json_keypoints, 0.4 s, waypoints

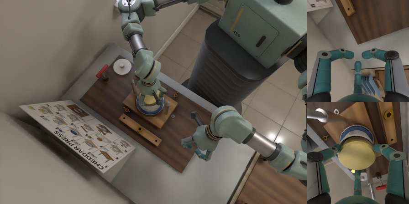R 492 -121 140, 0 0 -100, 75 -67 1, 86, tips 0 -54 147, 44 24 147, -43 24 147. L 510 178 201, 32 -3 -95, -90 -32 -29, 22, tips 0 19 132, 16 -9 132, -16 -9 132. Base. Camera 705 174 1031, -22 -27 -94, -78 63 0
{"right": {"points": [491.9, -120.2, 260.3, 452.8, -85.4, 140.0, 531.9, -156.1, 140.6], "thumb": [0.0, -53.8, 146.7], "index": [43.9, 23.6, 146.8], "middle": [-43.3, 24.0, 146.7]}, "left": {"points": [472.2, 181.6, 314.9, 491.6, 171.8, 195.0, 529.4, 185.0, 207.4], "thumb": [0.0, 19.2, 132.3], "index": [16.4, -9.3, 132.1], "middle": [-16.3, -9.2, 132.2]}, "base": [0.0, 0.0, 0.000]}

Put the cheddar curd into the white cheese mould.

{"right": {"points": [491.7, -120.2, 257.0, 458.2, -90.3, 136.7, 526.2, -151.1, 137.3], "thumb": [0.0, -47.5, 146.3], "index": [33.4, 17.6, 145.3], "middle": [-33.4, 18.2, 145.2]}, "left": {"points": [472.1, 181.6, 314.9, 491.3, 171.8, 195.0, 529.5, 185.1, 207.5], "thumb": [0.0, 19.3, 132.2], "index": [16.7, -9.4, 132.3], "middle": [-16.6, -9.3, 132.4]}, "base": [-0.1, 0.0, 0.000]}
